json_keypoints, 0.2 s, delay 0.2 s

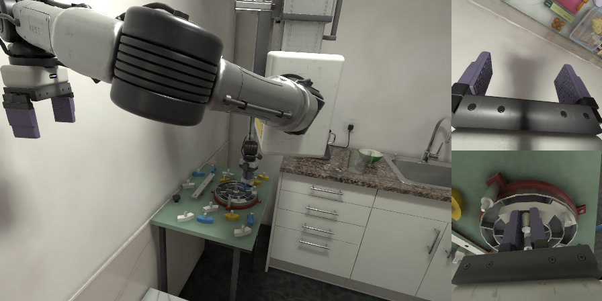R 61 -498 913, 0 0 -100, -86 51 0, 13. L 525 358 1427, 0 0 -100, 0 100 0, 94. Base. Camera 183 814 1572, 1 -93 -36, -100 -3 6
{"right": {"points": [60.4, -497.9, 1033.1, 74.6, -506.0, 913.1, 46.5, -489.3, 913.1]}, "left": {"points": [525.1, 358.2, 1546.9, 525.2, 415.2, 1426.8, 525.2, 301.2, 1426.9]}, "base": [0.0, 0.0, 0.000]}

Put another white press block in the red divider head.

{"right": {"points": [60.7, -498.7, 1008.2, 69.4, -503.6, 888.2, 52.2, -493.4, 888.2]}, "left": {"points": [525.4, 358.1, 1546.8, 525.4, 415.0, 1426.7, 525.5, 301.0, 1426.8]}}
